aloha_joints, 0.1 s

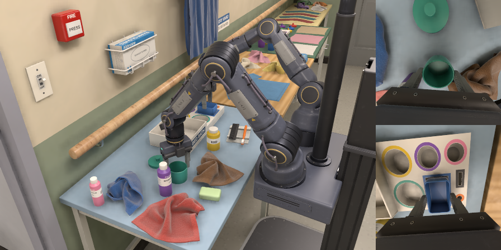R joints 5 47 13 77 -34 63 15, 565 -203 84, 0 0 -100, 10 -99 0, 58. L joints 2 29 -9 110 -24 40 -21, 427 274 54, 0 0 -100, -50 -87 0, 75. Torso joints 451. Base. Camera -179 1089 830, 48 -72 -50, -84 -54 -4
[0.028, 0.514, -0.156, 1.919, -0.422, 0.699, -0.363, 0.68, 0.094, 0.816, 0.230, 1.349, -0.591, 1.098, 0.267, 0.53, 0.451, 0.000, 0.000, 0.000]

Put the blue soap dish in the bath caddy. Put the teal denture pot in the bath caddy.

[0.027, 0.515, -0.158, 1.921, -0.424, 0.695, -0.360, 0.66, 0.098, 0.830, 0.224, 1.356, -0.597, 1.076, 0.272, 0.51, 0.451, 0.000, 0.000, 0.000]
